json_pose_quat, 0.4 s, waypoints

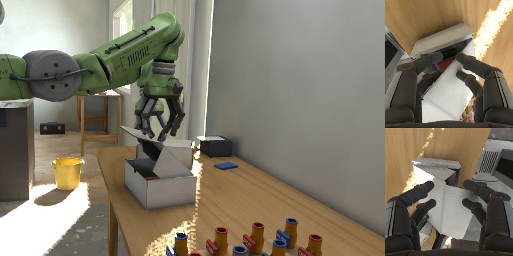R 492 -70 213, 0 6 -100, -99 -11 -1, 47, tips 18 -32 147, 18 32 147, -18 32 147, -18 -32 147. L 545 111 136, 1 -27 -96, 92 -37 11, 20, tips 19 18 146, 18 -18 147, -18 -20 147, -18 22 148. Base. Camera 159 -860 372, 47 86 -17, 88 -47 6
{"right": {"position": [0.492, -0.070, 0.213], "rotation": [0.024, -0.745, 0.666, 0.022], "gripper": 0.047, "thumb": [0.018, -0.032, 0.147], "index": [0.018, 0.032, 0.147], "middle": [-0.018, 0.032, 0.147], "ring": [-0.018, -0.032, 0.147]}, "left": {"position": [0.545, 0.111, 0.136], "rotation": [0.113, 0.826, 0.548, -0.072], "gripper": 0.020, "thumb": [0.019, 0.018, 0.146], "index": [0.018, -0.018, 0.147], "middle": [-0.018, -0.020, 0.147], "ring": [-0.018, 0.022, 0.148]}, "base": [0.000, 0.000, 0.000]}

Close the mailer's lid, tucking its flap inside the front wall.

{"right": {"position": [0.489, -0.019, 0.192], "rotation": [-0.062, -0.714, 0.694, 0.061]}, "left": {"position": [0.544, 0.113, 0.134], "rotation": [0.111, 0.826, 0.548, -0.072], "middle": [-0.018, -0.013, 0.145], "ring": [-0.018, 0.008, 0.144]}}
